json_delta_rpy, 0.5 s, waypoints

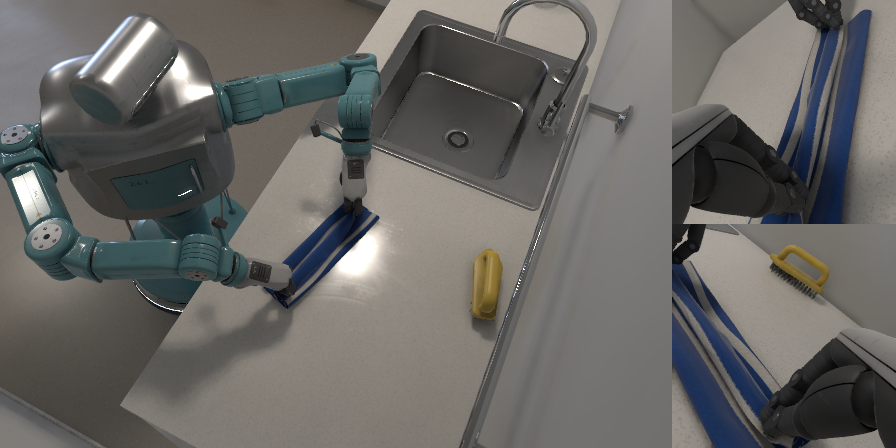R 561 202 33, -12 20 -97, 50 86 12, 0, tips 13 44 125, 21 49 125, 1 50 126. L 430 400 34, 4 -1 -100, -97 24 -4, 0, tips 14 -44 125, 22 -48 125, 1 -49 127. Camera 1051 122 1109, -47 19 -86, 33 94 3

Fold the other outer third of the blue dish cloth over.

{"right": {"position": {"x": 13.9, "y": 7.3, "z": -0.9}, "rotation": {"roll": 0.0, "pitch": 0.0, "yaw": -3.0}, "thumb": {"thumb_x": 5.5, "thumb_y": 31.7, "thumb_z": -15.0}, "index": {"index_x": -2.6, "index_y": -20.6, "index_z": -10.5}, "middle": {"middle_x": 3.1, "middle_y": -11.3, "middle_z": -6.7}}, "left": {"position": {"x": 11.2, "y": 7.4, "z": -1.4}, "rotation": {"roll": 0.0, "pitch": 0.1, "yaw": 0.1}, "thumb": {"thumb_x": 5.2, "thumb_y": -31.5, "thumb_z": -14.9}, "index": {"index_x": -3.3, "index_y": 20.3, "index_z": -10.5}, "middle": {"middle_x": 4.1, "middle_y": 12.7, "middle_z": -7.3}}}
